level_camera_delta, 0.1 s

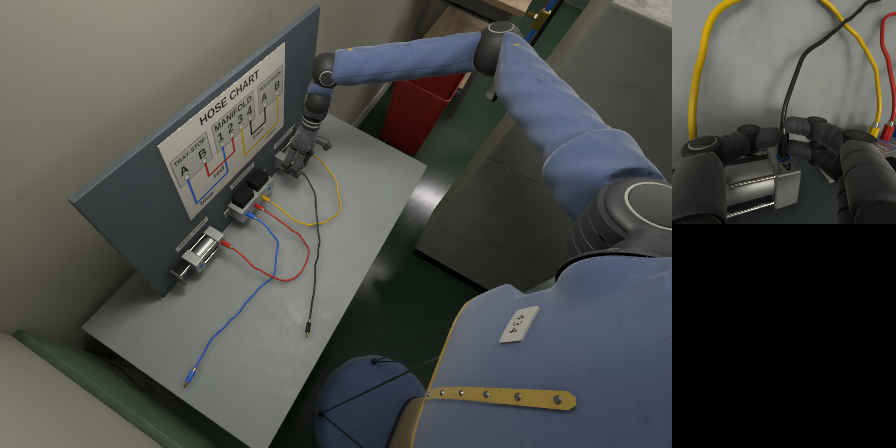R 2 943 733, -18 95 -26, -47 -32 -82, 4, tips 0 -15 158, 15 9 162, -15 14 160. Base. Camera 1011, 13 86 49, 99 -15 0

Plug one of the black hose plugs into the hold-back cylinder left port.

R487498506500500500496t500516490i500483490m500485492
